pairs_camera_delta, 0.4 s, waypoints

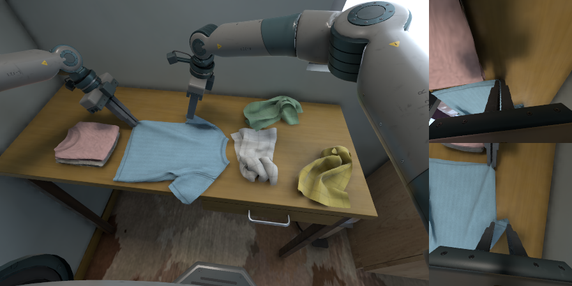R -81 -112 740, -24 56 79, 12 -79 60, 33. L -287 -73 740, 46 58 67, 12 -79 60, 4. Base. Head 7 53. Camera 1413, 0 -60 -80

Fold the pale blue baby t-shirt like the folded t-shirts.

R: position x=-1 y=+7 z=+9 | L: position x=+0 y=+0 z=+0 grip=+1 | base forward=+0 left=+0 turn_left=+0.0 | head pan=-0.1 tilt=-0.1
